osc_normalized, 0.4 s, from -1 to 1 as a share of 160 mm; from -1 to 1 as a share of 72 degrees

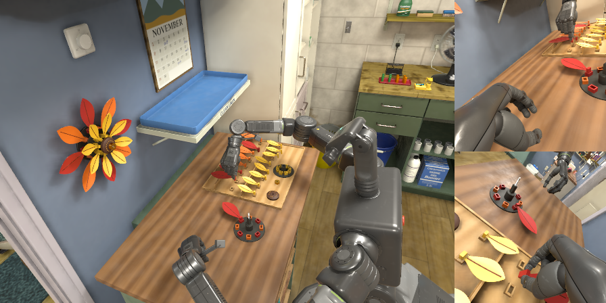R 601 -169 67, 1 0 -100, -6 100 0, 0, tips 15 35 124, 16 57 126, 7 44 64, -10 41 57, -21 40 52. L 533 248 64, -8 -37 -93, -78 60 -17, 26, tips 15 -26 124, 24 -68 126, 6 -67 125, -10 -40 66, -21 -39 60. Base. Camera 145 752 920, 38 -73 -57, -90 -42 -6

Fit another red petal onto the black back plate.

[-0.093, 0.576, 0.037, 0.011, -0.031, 0.281, 1.00, 0.000, 0.000, 0.000, 0.000, 0.000, 0.000, 0.000, 0.007, -0.004, 0.001, 0.009, -0.009, -0.006, 0.013, -0.011, 0.003, 0.005, -0.003, 0.000, 0.000, 0.000, 0.45, 0.000, 0.000, 0.000, 0.000, 0.000, 0.000, 0.000, 0.000, 0.000, 0.000, 0.000, 0.000, 0.000, 0.000, 0.000, 0.000, 0.000, 0.000]
